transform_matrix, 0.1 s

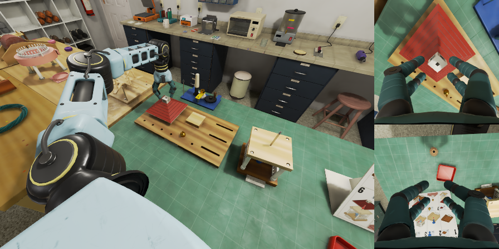R 379 -367 320, 0 0 -100, -17 99 0, 26, tips 19 -22 131, 19 21 131, -19 22 131, -19 -21 131. L 487 569 142, 0 0 -100, 84 -54 0, 44, tips 18 30 131, 19 -30 131, -19 -30 131, -19 30 131. Base. Camera 111 55 590, 49 46 -74, 68 -73 0
right matrix: -0.986 -0.166 -0.001 0.379 -0.166 0.986 0.002 -0.367 0.000 0.003 -1.000 0.320; gripper: 0.026; thumb: 0.019 -0.022 0.131; index: 0.019 0.021 0.131; middle: -0.019 0.022 0.131; ring: -0.019 -0.021 0.131
left matrix: 0.544 0.839 -0.002 0.487 0.839 -0.544 0.000 0.569 -0.001 -0.002 -1.000 0.142; gripper: 0.044; thumb: 0.018 0.030 0.131; index: 0.019 -0.030 0.131; middle: -0.019 -0.030 0.131; ring: -0.019 0.030 0.131
base: 0.000 0.000 0.000

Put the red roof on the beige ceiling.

right matrix: -0.986 -0.166 -0.002 0.379 -0.166 0.986 0.004 -0.367 0.001 0.004 -1.000 0.320; middle: -0.019 0.021 0.131
left matrix: 0.544 0.839 -0.002 0.488 0.839 -0.544 0.000 0.567 -0.001 -0.002 -1.000 0.125; thumb: 0.018 0.031 0.131
